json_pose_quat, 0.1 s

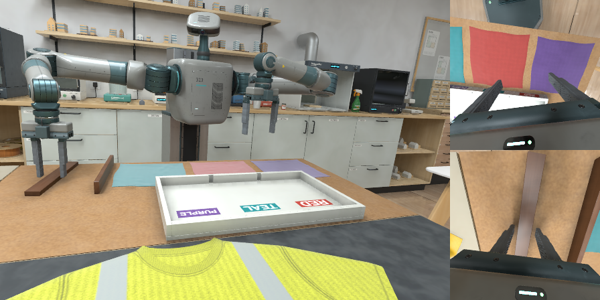R 282 -662 26, 0 0 -100, 42 91 0, 57. L 459 39 169, 0 0 -100, 0 100 0, 128. Base. Camera 1292 -681 343, -81 55 -23, 55 83 6
{"right": {"position": [0.282, -0.662, 0.026], "rotation": [0.002, -0.216, -0.976, -0.001], "gripper": 0.057}, "left": {"position": [0.459, 0.039, 0.169], "rotation": [0.001, 0.000, -1.000, -0.001], "gripper": 0.128}, "base": [0.000, 0.000, 0.000]}

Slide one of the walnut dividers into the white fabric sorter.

{"right": {"position": [0.282, -0.662, 0.015], "rotation": [0.000, -0.216, -0.976, 0.002], "gripper": 0.055}, "left": {"position": [0.460, 0.039, 0.169], "rotation": [0.001, 0.001, -1.000, -0.001]}}
